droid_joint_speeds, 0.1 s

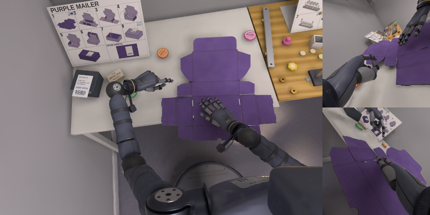R joints -3 15 -45 119 -11 -59 25, 391 8 825, 20 10 -98, 87 44 22, 28, tips 55 104 74, 27 143 97, 5 151 106, -18 145 97, -40 124 84. L joints 24 23 2 73 83 -83 -76, 568 232 888, 16 -43 -89, -32 83 -45, 0, tips 32 -78 94, 28 -110 121, 5 -41 64, -10 -38 59, -22 -37 55. Torso joints 751. Base. Camera 137 198 1772, 35 4 -94, -11 -99 -8

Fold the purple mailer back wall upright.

[0.00, -0.05, -0.14, -0.28, -0.38, 0.19, 0.47, 0.71, 0.000, 0.000, 0.000, 0.000, 0.000, 0.000, 0.000, 0.000, 0.000, 0.000, 0.000, 0.000, 0.000, 0.000, 0.000, 0.42, -0.22, -0.16, -0.90, -0.03, 0.07, -0.56, 1.00, 0.000, 0.000, 0.000, 0.000, 0.000, 0.000, 0.000, 0.000, 0.000, 0.000, 0.000, 0.000, 0.000, 0.000, 0.000, -0.006, 0.000, 0.000, 0.00]
